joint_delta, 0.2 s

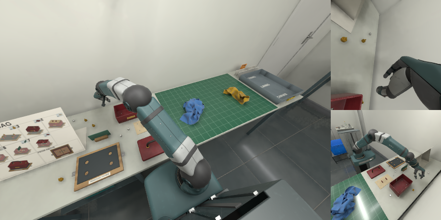R joints -26 48 68 20 -35, 735 324 130, 33 -22 -92, 59 81 2, 17, tips 15 24 124, 15 69 125, 6 44 74. Torso joints 563. Base. Head -23 49. Camera 12 143 712, 60 -25 -76, -39 -92 0

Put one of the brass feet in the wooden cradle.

R510503476539574499t500500500i500500500m500500500 B500500500
